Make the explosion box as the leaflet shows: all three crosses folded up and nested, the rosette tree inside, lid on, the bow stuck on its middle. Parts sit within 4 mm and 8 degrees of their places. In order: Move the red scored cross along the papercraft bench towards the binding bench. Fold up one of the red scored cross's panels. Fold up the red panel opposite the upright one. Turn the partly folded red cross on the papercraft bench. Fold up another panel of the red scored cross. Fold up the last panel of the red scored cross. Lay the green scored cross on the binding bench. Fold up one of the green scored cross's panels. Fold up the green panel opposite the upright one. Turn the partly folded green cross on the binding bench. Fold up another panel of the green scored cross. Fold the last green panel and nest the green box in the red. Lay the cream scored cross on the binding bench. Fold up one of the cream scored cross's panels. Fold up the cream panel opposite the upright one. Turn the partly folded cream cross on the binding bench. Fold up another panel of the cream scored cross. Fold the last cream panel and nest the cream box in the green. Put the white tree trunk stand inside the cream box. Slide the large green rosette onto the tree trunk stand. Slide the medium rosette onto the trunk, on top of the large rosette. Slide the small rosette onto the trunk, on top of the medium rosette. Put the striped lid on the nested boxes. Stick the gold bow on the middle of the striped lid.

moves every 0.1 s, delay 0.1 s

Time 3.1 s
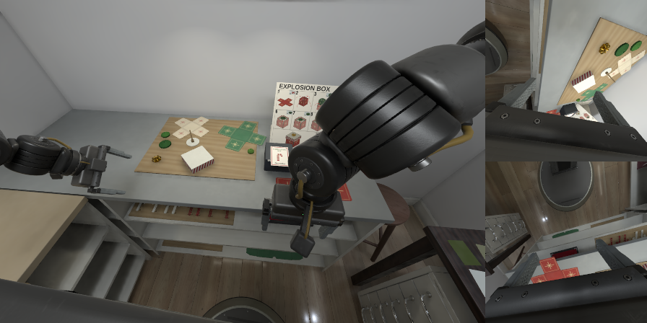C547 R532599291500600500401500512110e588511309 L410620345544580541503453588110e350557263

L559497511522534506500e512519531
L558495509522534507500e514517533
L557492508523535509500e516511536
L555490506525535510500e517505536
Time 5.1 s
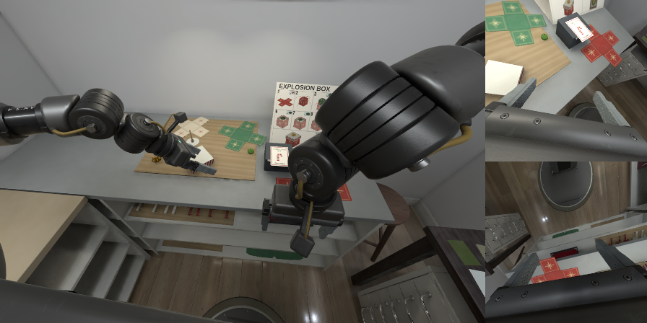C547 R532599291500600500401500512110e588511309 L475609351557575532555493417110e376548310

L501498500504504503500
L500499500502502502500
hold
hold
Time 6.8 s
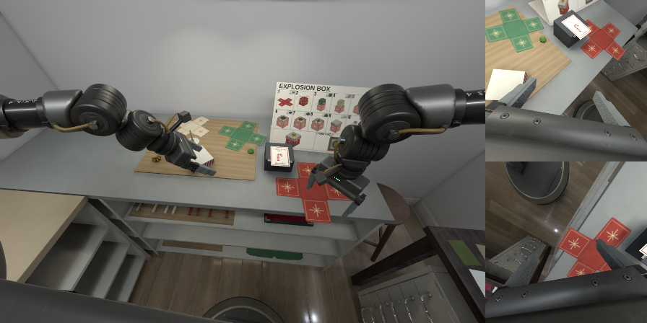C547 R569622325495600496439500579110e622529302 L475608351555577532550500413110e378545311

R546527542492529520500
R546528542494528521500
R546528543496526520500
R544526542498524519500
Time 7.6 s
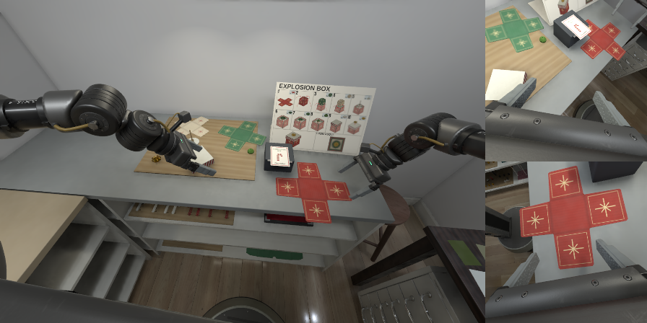C547 R601641354447585501503501600110e638556294 L475608351555577532550500413110e378545311

hold
hold
hold
hold
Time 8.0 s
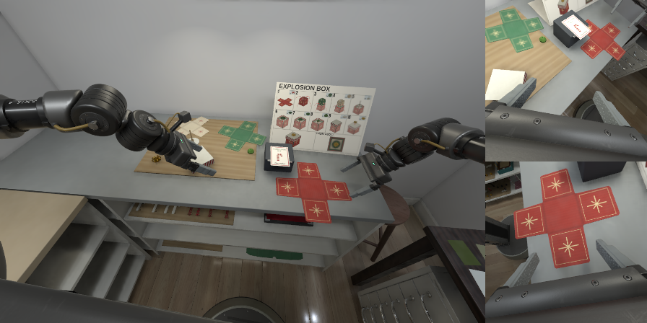C547 R602642356444583504507500600110e638558294 L475608351556577532550500413110e378545311

R502514501
R504528501
R503533501
R502525501501500500500
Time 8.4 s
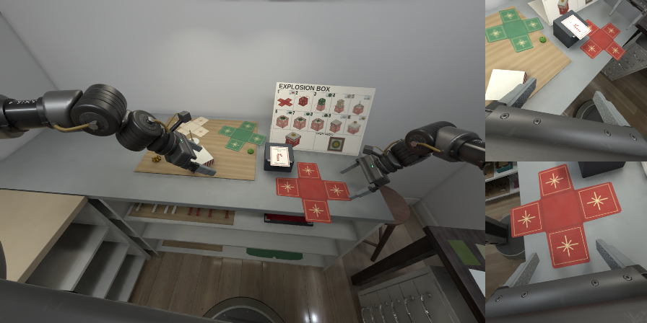C547 R603647357444583504507500600110e636561295 L475608351555577532550500413110e378545312

R500516500
R500511499
R500505500
R500502500500500500468
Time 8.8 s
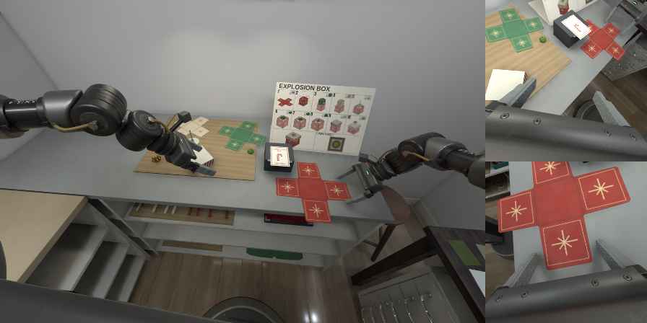C547 R603655357444583504507500600110e635566296 L475608351555577532550500413110e378545312

hold
hold
hold
hold
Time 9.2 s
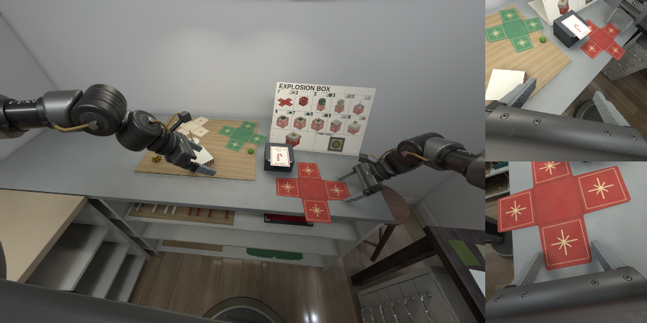C547 R603655357444583504507500600090e634566296 L475608351555577532550500413110e378545311

hold
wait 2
R502498495
R505494490
R508488483
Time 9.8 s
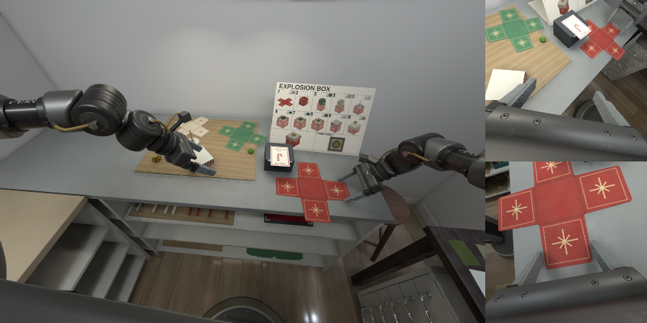C547 R604654356444583504507500600089e635566295 L475608351556577532550500413110e378545311

R508480480
R506462485
R502445493
R500433500
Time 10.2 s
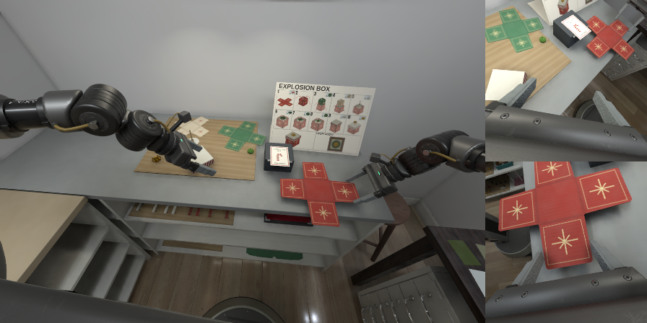C547 R606644350444583505507499600089e643560288 L475608351555577532550500413110e378545312

R499431500
R499431500
R499432499
R499431500
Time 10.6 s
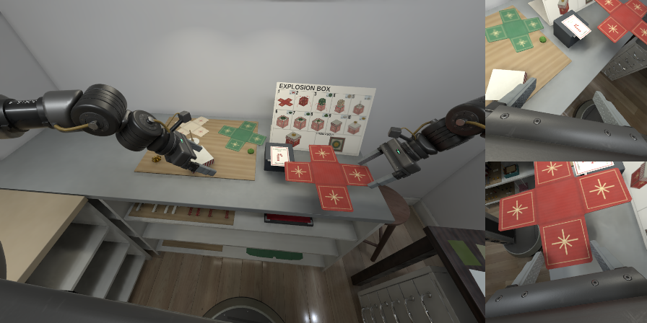C547 R607619350445583505507499600089e646546284 L475608351556577532550500413110e378545311

R496433498499502500500
R482443491499511500500
R467458482499521500500
R455477475500529500500e527508459
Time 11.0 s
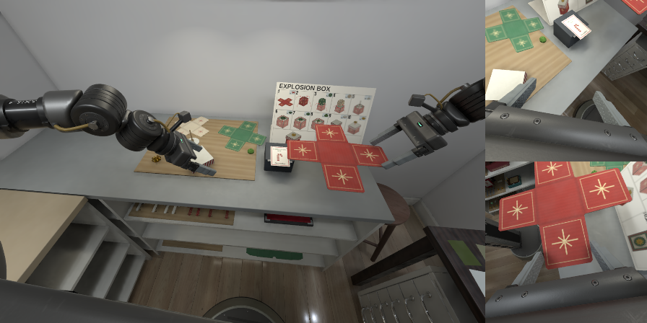C547 R603595348446583509516500599089e647534280 L476608351556577532550500413110e379545311

R448489471500534501500e520511468
R444498470500536501500e512507481
R443502471500536501500e501499499
R449515474500532501500e492496515
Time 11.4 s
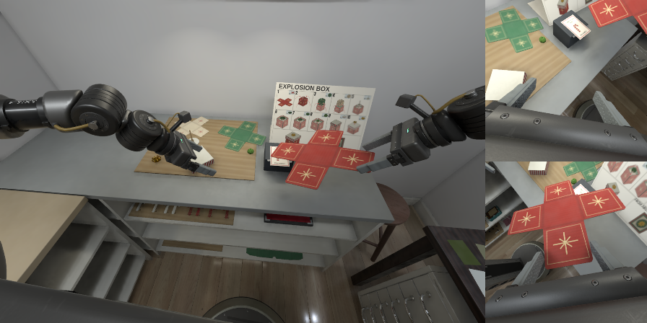C547 R583591337455584532557499582089e654537268 L475608351555577532550500413110e378545312

R458527479500526501500e485499528
R475535486500516501500e487508525
R490533494
R499522499
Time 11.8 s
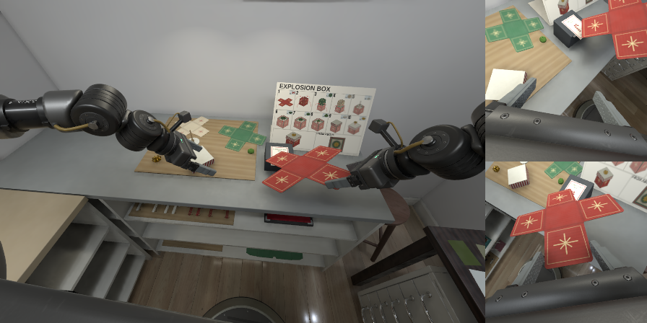C547 R570601329466583545579499561089e650536276 L476608351556577532550500413110e379545311

hold
hold
hold
hold
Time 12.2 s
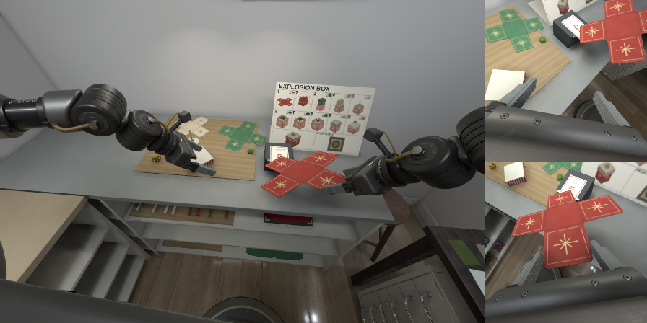C547 R569605329466583544579500561089e650540277 L475608351555577532550500413110e378545312

hold
R501481500
R500464500
R500466499
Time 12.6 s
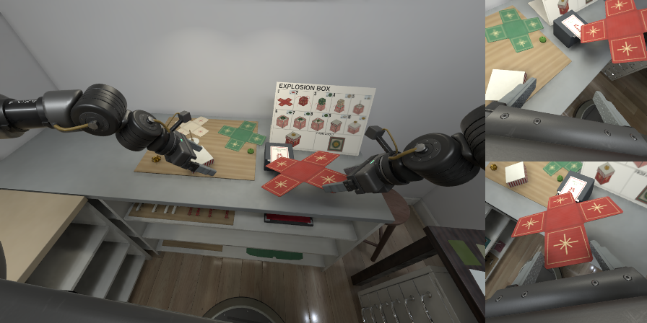C547 R569601329466583545579500561089e650539277 L475608351555577532550500413110e378545311

hold
R500498500
hold
hold
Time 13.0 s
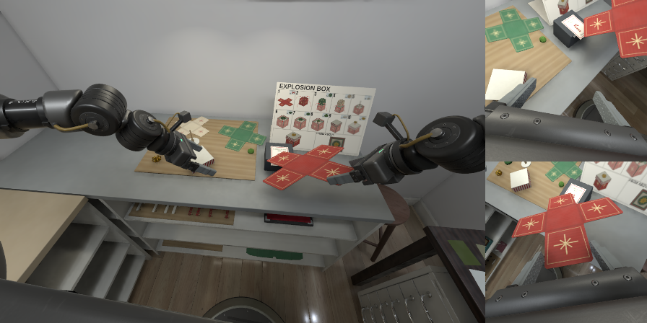C547 R570595329466583544579500561089e650534276 L475608351556577532550500413110e378545312

hold
hold
R499500499 L499500499
hold
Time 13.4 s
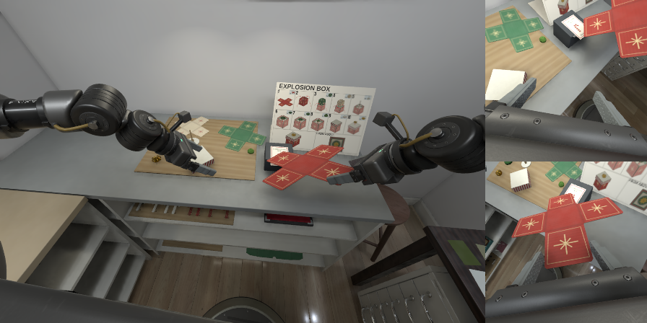C547 R570595329466583544579500561089e650534276 L475608351555577532550500413110e378545312

hold
R500499500
hold
hold
B500500501
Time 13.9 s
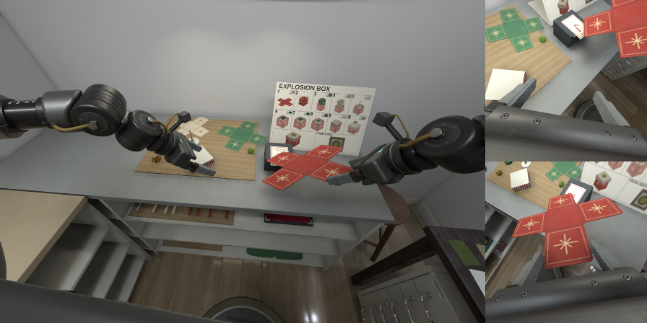C547 R569595329466583544579500561089e650534276 L475608351555577532550500413110e378545311

B500500505
B500500512
B500500520
B500500526
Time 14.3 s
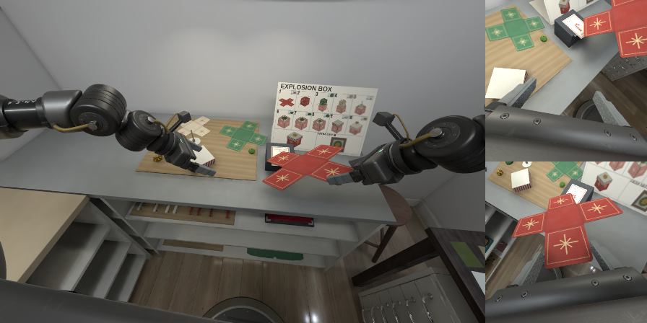C547 R569595329466583544579500561089e649534276 L475608351555577532550500413110e378545311

R498500500 B500500532
L499499499 B500500538
L499499499 B500500543
B500500549
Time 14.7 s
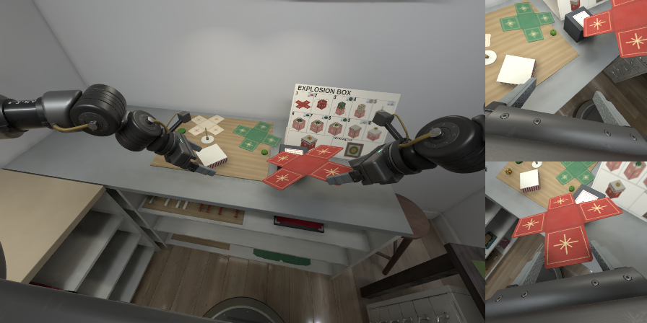C547 R569595329466583544579500561089e649534276 L475608351555577532550500413110e378545311

L499500500 B500500555
B500500561
R499500501 B500500565
L499500500 B500500569
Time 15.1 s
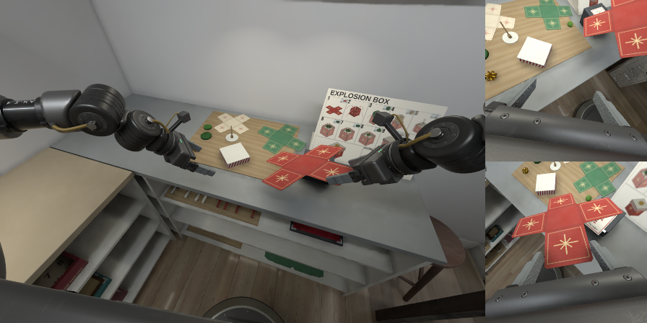C547 R569595329466583544579500561089e649534276 L475608351555577532550500413110e378545311

B500500573
B500500577
B500500581
L499500499 B500500583
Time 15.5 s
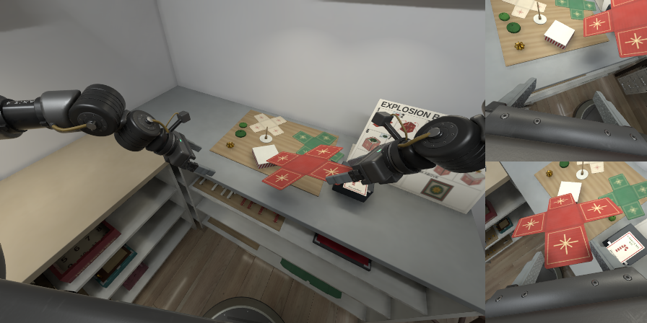C547 R569595329466583544579500561089e649534276 L475608351555577532550500413110e378545311

B500500585
B500500588
R499499499 B500500590
B500500591
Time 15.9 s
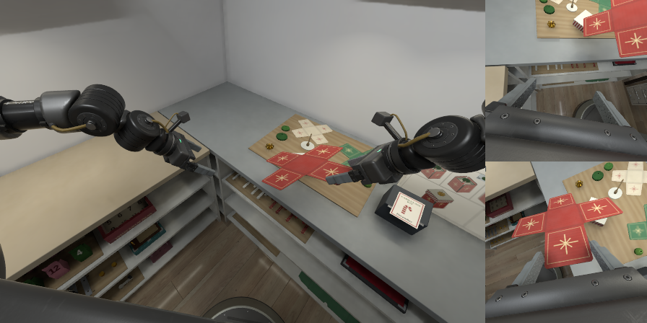C547 R569595329466583544579500561089e649534276 L475608351555577532550500413110e378545311

B500500591
R500500500 B500500592
B500500592
B500500590
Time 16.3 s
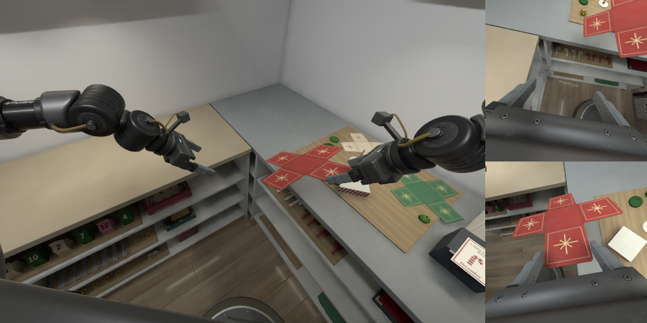C547 R569595329466583544579500561089e649534276 L475608351555577532550500413110e378545311

B500500589
B500500587
B500500586
B500500583
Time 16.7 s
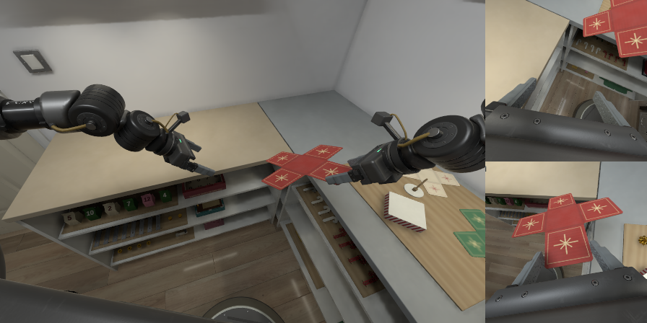C547 R569595329466583544579500561089e649534276 L475608351556577532550500413110e378545311

B500500579
B500500574
B500500571
B500500566
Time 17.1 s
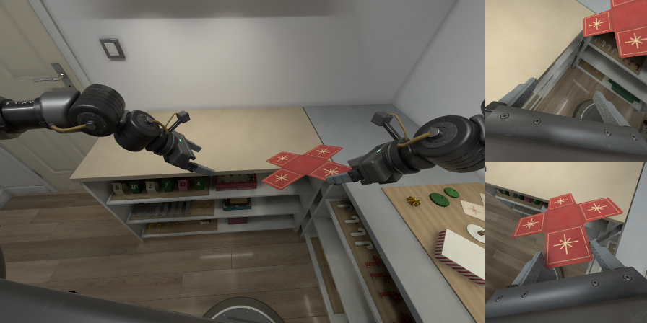C547 R569595329466583544579500561089e649534276 L475608351556577532550500413110e378545311

B500500561
R501499499 L501500500 B500500556
B500500552
B500500546
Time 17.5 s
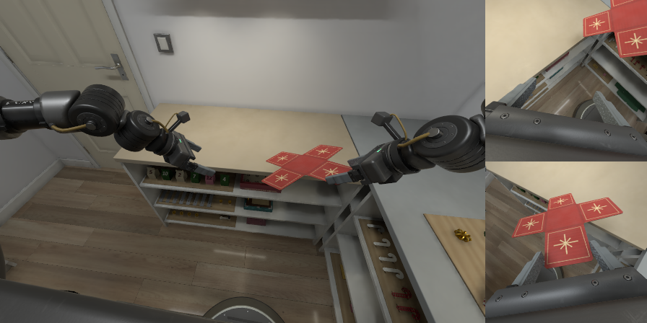C547 R569595329466583544579500561089e649534276 L475608351556577532550500413110e378545311

B500500540
B500500533
B500500528
L501499500 B500500521
